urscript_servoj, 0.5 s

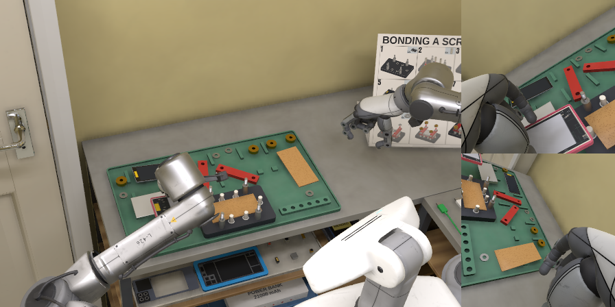R joints 88 89 -83 116 104 -45 -1, 611 -324 997, 0 0 -100, 71 71 0, 34, tips 14 16 125, 17 86 127, 7 47 80, -11 44 71. L joints 51 44 -40 131 42 -103 74, 596 136 946, 0 -10 -99, -100 -1 0, 31, tips 14 -18 125, 17 -82 124, 7 -49 68, -11 -47 60. Torso joints 628. Base. Camera -352 407 2049, 67 -27 -69, -33 -94 5
servoj([1.5353, 1.5567, -1.4526, 2.0330, 1.8228, -0.7927, -0.0170]) # right
rq_move(171) # right
set_thumb([0.014, 0.016, 0.125]) # right
set_index([0.017, 0.086, 0.127]) # right
set_middle([0.007, 0.047, 0.080]) # right
set_ring([-0.011, 0.044, 0.071]) # right
servoj([0.8818, 0.7649, -0.6935, 2.2809, 0.7290, -1.7984, 1.2915]) # left
rq_move(178) # left
set_thumb([0.014, -0.018, 0.125]) # left
set_index([0.017, -0.082, 0.124]) # left
set_middle([0.007, -0.049, 0.068]) # left
set_ring([-0.011, -0.047, 0.060]) # left
set_torso([0.628])
set_base([0.000, 0.000, 0.0000])

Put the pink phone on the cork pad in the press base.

servoj([1.5368, 1.5577, -1.4519, 2.0349, 1.8231, -0.7936, -0.0150]) # right
rq_move(170) # right
set_index([0.016, 0.086, 0.127]) # right
servoj([1.1017, 0.5870, -0.9745, 2.1449, 0.6882, -1.7771, 1.5149]) # left
rq_move(216) # left
set_thumb([0.014, -0.026, 0.123]) # left
set_index([0.017, -0.074, 0.122]) # left
set_middle([0.007, -0.048, 0.069]) # left
set_ring([-0.011, -0.046, 0.061]) # left
set_torso([0.627])
set_base([0.000, 0.000, 0.0002])
